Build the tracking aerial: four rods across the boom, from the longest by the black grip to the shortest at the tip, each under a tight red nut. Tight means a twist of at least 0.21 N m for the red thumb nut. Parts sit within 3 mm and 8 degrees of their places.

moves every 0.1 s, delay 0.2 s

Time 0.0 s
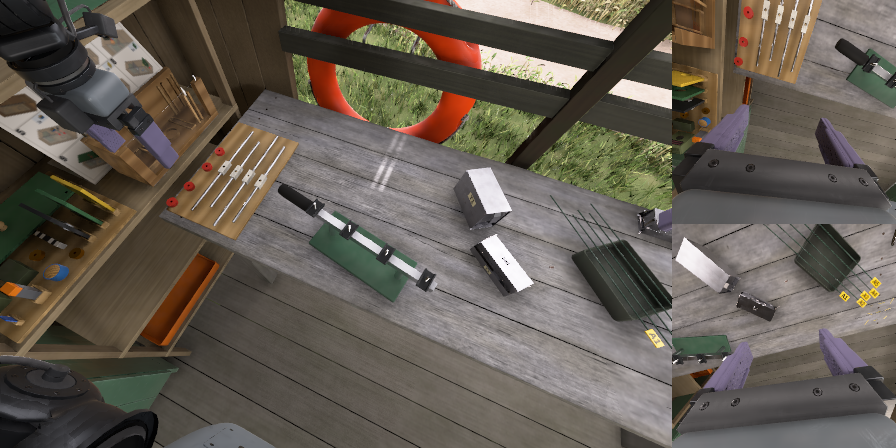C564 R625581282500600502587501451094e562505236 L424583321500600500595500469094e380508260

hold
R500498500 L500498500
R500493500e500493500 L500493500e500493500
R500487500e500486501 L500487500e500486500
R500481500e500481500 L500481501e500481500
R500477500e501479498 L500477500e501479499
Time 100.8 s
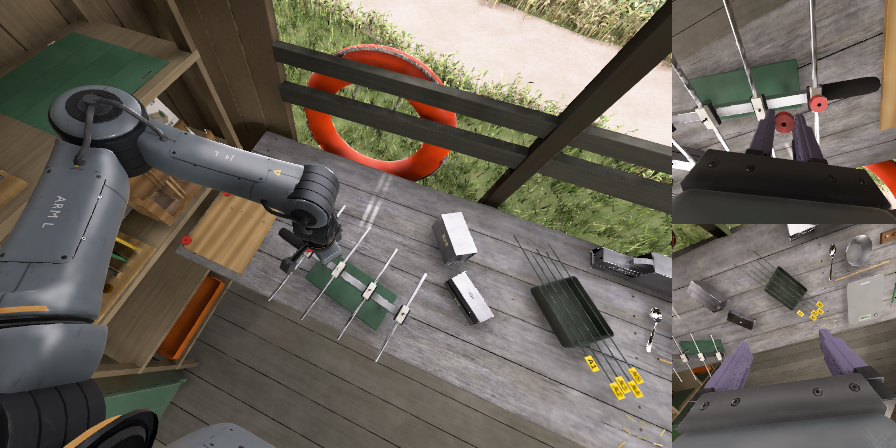C564 R660581267500600502587501451094e591512227 L499662304502600504438499579027e434566316

Le506502500
hold
hold
hold
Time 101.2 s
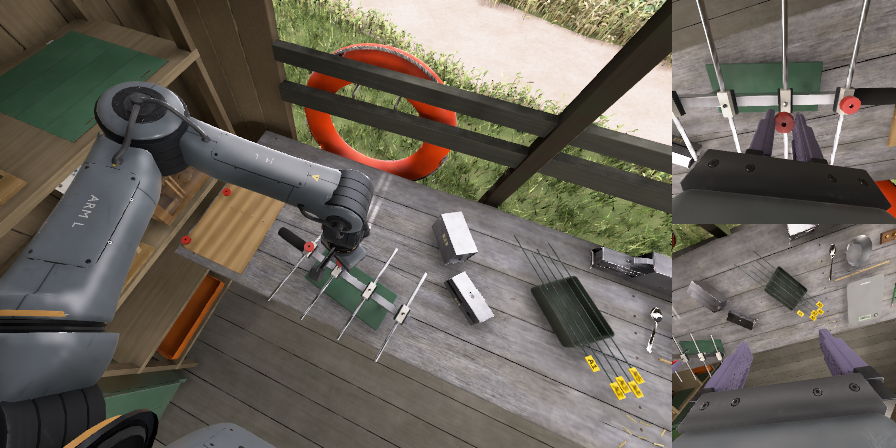C564 R660581267500600502587501451094e592512226 L505663301499600500432500574027e440566316

hold
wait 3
L497506497
L494512494
L496513495
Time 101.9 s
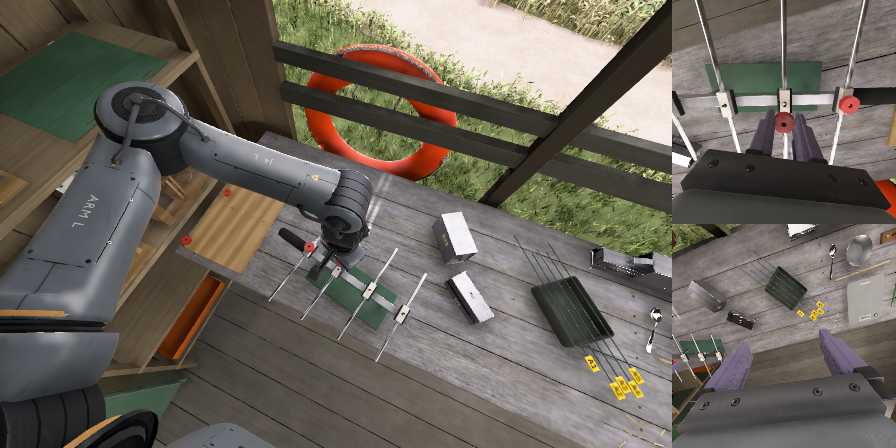C564 R660581267500600502587501451094e592512226 L505663301500600500432500574027e440566316

L499509499
L500506501
L500505501
L500507500
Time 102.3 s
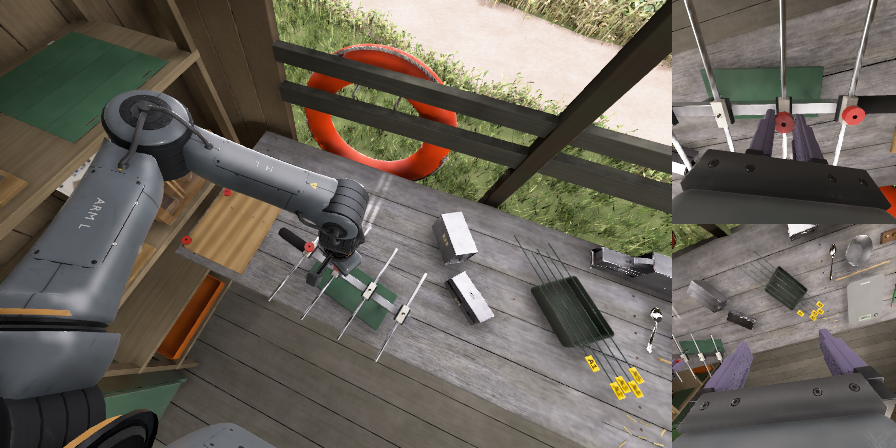C564 R660581267500600502587501451094e592512226 L503668300500600500432500574027e439569316

L501508499
L500505500
L500502500
hold
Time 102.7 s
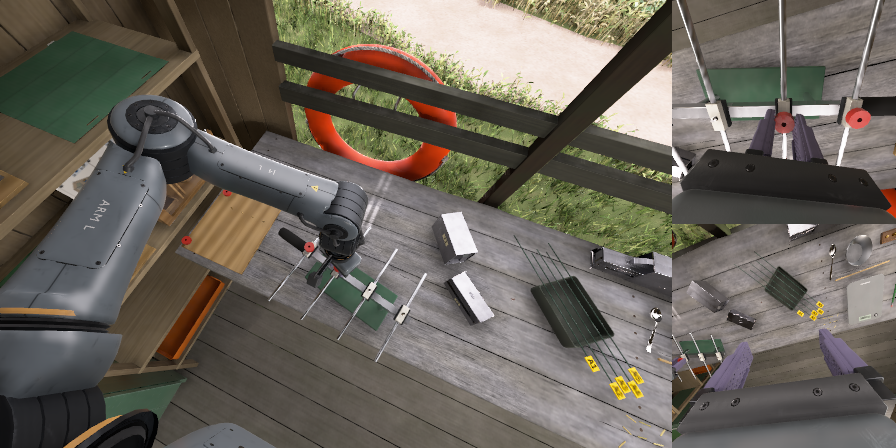C564 R660581267500600502587501451094e592512226 L503671300500600500432500574027e440571316

hold
L500501500500523499500
L500501500500546499500e503489501
L500501500500553500500
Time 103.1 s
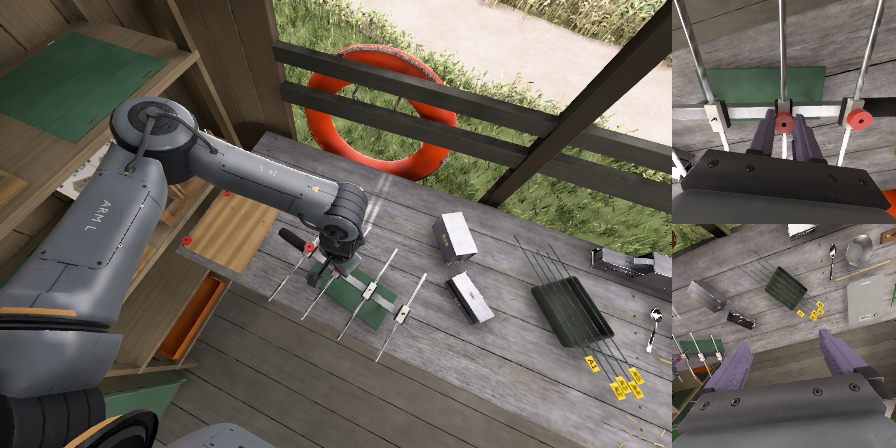C564 R660581267500600502587501451094e592512226 L503671300500600500436500577027e440571316

L500501500501554500500
L500501500501554500500e507488499
L500501500500554500500
L500501500500554500500
